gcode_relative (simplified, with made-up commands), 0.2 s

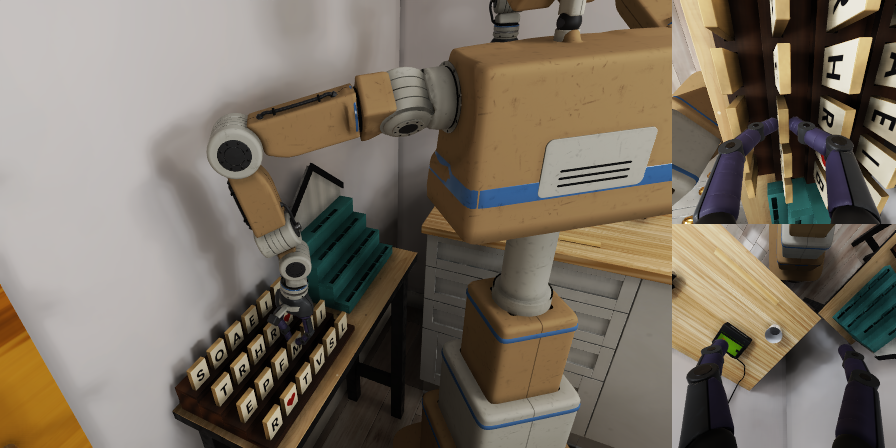R 397 -101 1304, 0 0 -100, 0 100 0, 126, tips 0 -74 146, 0 74 147. L 72 524 889, 8 11 -99, 61 78 14, 9, tips 0 13 147, 0 -13 147. Base. Camera -705 515 1646, 85 -12 -51, -18 -98 -6

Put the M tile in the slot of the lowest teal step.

T2 G91 G1 X0.1 Y0.1 Z2.6 A0.0 B0.0 C0.0 S0.0
T2 M100 (thumb) 0.0 -3.7 -2.5
T2 M100 (index) 0.0 6.0 -3.9
